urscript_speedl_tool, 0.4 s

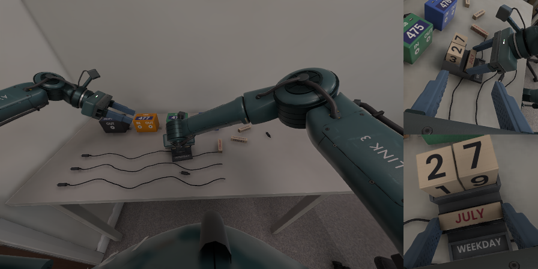R -94 425 419, -10 82 56, 98 0 19, 77. L -260 270 411, 80 58 15, 27 -12 -96, 57. Base. Camera 478, 0 66 75, 100 0 0

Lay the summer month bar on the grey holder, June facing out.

speedl(in_tool([0.000, 0.000, 0.001, -0.01, 0.03, 0.00]), a=5) # right
rq_move(31) # right
speedl(in_tool([0.000, 0.000, 0.000, 0.00, 0.00, 0.00]), a=5) # left
rq_move(123) # left
set_base([0.000, 0.000, 0.000])
